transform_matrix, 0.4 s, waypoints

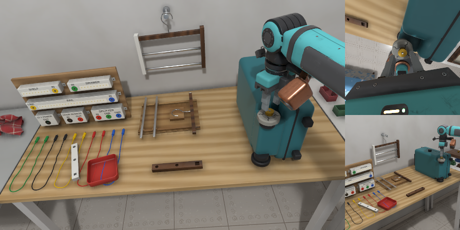R 600 -58 1070, 0 0 -100, 13 -99 0, 38. Camera 160 393 1570, 72 -22 -66, -39 -91 -12
matrix: 0.991 0.134 -0.001 0.600 0.134 -0.991 -0.004 -0.058 -0.002 0.004 -1.000 1.070; gripper: 0.038

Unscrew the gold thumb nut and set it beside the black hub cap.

matrix: 0.991 0.135 -0.003 0.600 0.135 -0.991 -0.003 -0.058 -0.003 0.002 -1.000 1.043
